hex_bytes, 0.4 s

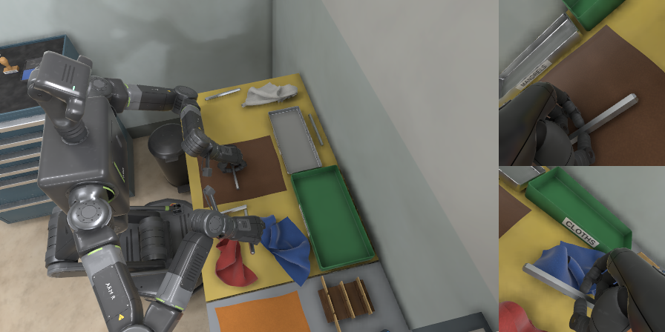R -54 955 333, 0 100 0, 98 0 21, 1, tips 18 34 106, 18 57 108, 7 45 63, -10 43 56, -22 42 51. L -118 1037 606, 0 100 0, -98 0 -21, 2, tips 18 -34 107, 18 -57 108, 6 -45 63, -10 -43 56, -22 -42 51. Base. Camera 1037, -5 86 52, 100 6 0

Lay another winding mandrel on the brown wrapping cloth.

800800800800800800FFF800800800800800800800800800800800800800800800800800800800800800E987FF84D8097F97A780880080281680180880D800800800800800800
